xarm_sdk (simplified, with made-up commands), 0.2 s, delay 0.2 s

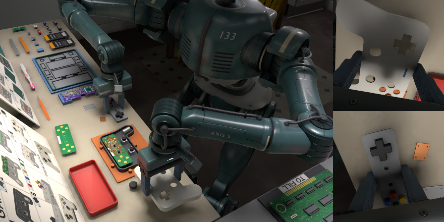R 315 -205 12, 0 0 -100, 94 -33 0, 39. L 490 138 72, 1 0 -100, 94 -33 1, 77. Base. Camera 907 441 725, -62 -45 -64, -62 78 5
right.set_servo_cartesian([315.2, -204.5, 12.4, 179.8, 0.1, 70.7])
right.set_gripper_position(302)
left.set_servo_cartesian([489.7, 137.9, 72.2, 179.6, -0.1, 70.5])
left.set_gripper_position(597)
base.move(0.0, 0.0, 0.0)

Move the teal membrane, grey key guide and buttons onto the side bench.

right.set_servo_cartesian([315.3, -204.4, 12.7, 179.8, 0.1, 70.7])
right.set_gripper_position(418)
left.set_servo_cartesian([489.7, 137.8, 72.3, 179.6, -0.1, 70.5])
left.set_gripper_position(521)
base.move(-0.1, -0.1, 0.0)
